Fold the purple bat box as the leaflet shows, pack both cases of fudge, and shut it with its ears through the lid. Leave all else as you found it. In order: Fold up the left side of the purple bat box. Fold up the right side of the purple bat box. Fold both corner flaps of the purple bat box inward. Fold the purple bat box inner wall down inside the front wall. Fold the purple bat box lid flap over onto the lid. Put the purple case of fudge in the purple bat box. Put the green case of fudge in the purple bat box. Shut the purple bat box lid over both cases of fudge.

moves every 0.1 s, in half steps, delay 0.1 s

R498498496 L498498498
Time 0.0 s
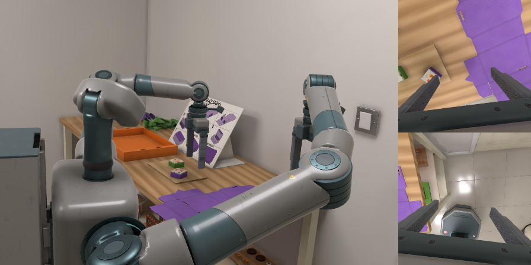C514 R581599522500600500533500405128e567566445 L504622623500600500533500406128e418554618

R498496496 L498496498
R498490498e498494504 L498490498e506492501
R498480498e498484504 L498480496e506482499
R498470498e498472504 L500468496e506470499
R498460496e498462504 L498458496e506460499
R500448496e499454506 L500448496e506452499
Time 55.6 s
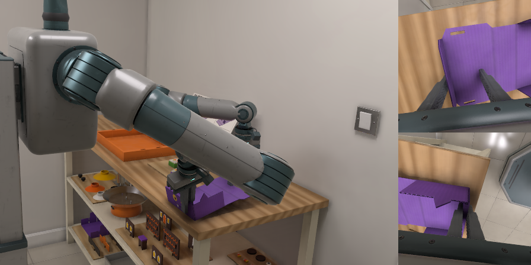C514 R498645565500591541418524447009e541575465 L545637611500600500416500446072e462566632

hold
hold
hold
R500496502498500502500 L493484495e504488502
R502496504497500506500 L489470493
R503496506491500513500 L481454488
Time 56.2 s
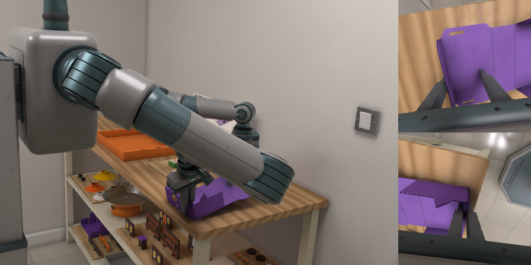C514 R498645565499592540418522447009e541575465 L544636611500600500416500446073e462565633

R505498506490500517500e514470517 L470450483
R505498506486500522500 L459450476
R507496505486502522500 L453454471
R505494508488502519500 L446456466
R505494508492502515500 L440458462
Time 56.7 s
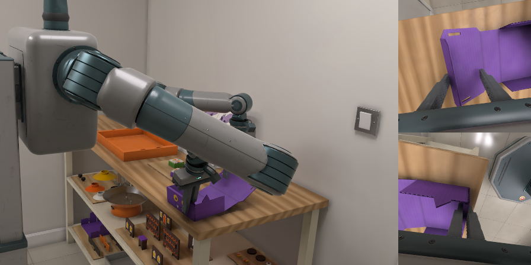C514 R499645565486594531417506445009e543569468 L539627607501600501416501446073e458563639

R505498508 L427454454
R502502504 L416452447
L407454442e477492529
L405462442e479478532
R498500500 L416472449e485478526
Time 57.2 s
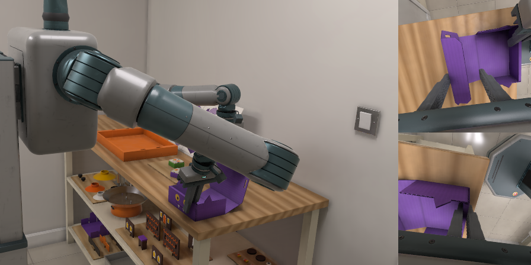C514 R499645566482594529416500445009e544569469 L525618598501600501416501446072e453562645

L431482459e488488517
L453490473e493496509
L479496488498500502504
L526500519
L570508547
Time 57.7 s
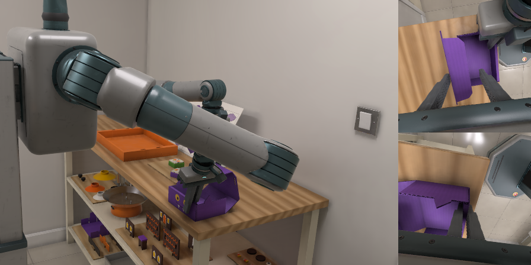C514 R499646566482594529416500445009e544569469 L515616592500600500416500446076e452560647

L600524565
L608542571
L606562569
L596568564
L574520550
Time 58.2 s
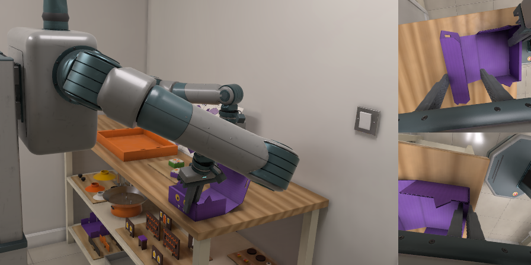C514 R500646566482594529416500446009e544569469 L533623604499600499416498446076e458560640

L550458537
L528414521
L513406509
L502432504
hold
